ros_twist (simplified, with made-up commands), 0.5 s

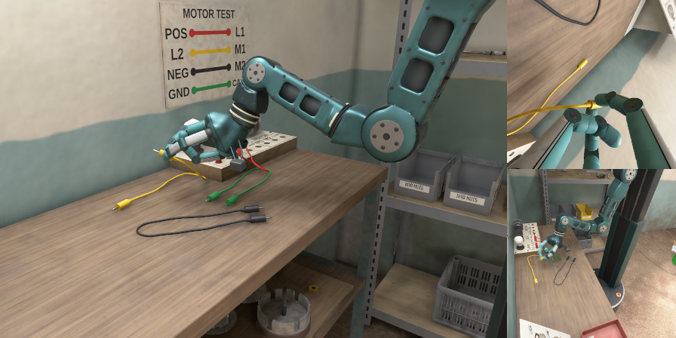R 578 -38 99, 85 34 -41, 37 18 91, 21, tips 0 29 105, 13 7 150, -11 6 149. Base. Camera 206 673 359, 26 -90 -34, -96 -28 1

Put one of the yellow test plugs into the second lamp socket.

twist: {linear: {x: -0.026, y: -0.038, z: 0.029}, angular: {x: 0.37, y: -0.16, z: -0.59}}
gripper: {position: 0.006}
thumb: {thumb_x: 0.000, thumb_y: 0.000, thumb_z: 0.000}
index: {index_x: 0.000, index_y: 0.000, index_z: 0.000}
middle: {middle_x: 0.000, middle_y: 0.000, middle_z: 0.000}
cmd_vel: {linear: {x: 0.000, y: 0.000}, angular: {z: 0.000}}
